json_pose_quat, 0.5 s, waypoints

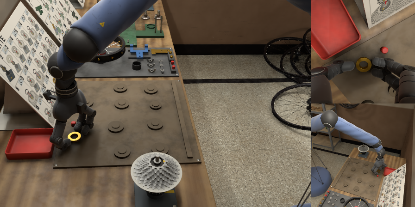R 776 -759 6, -1 0 -100, -96 -29 0, 43, tips 0 -33 158, 15 32 160, -15 32 160. Base. Camera 1137 -88 728, -58 -53 -62, -70 71 4
{"arm": {"position": [0.776, -0.759, 0.006], "rotation": [0.000, 0.804, -0.594, -0.003], "gripper": 0.043, "thumb": [0.000, -0.033, 0.158], "index": [0.015, 0.032, 0.160], "middle": [-0.015, 0.032, 0.160]}, "base": [0.000, 0.000, 0.000]}

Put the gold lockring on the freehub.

{"arm": {"position": [0.776, -0.759, 0.007], "gripper": 0.032, "thumb": [0.000, -0.031, 0.159], "index": [0.015, 0.028, 0.161], "middle": [-0.015, 0.023, 0.160]}}
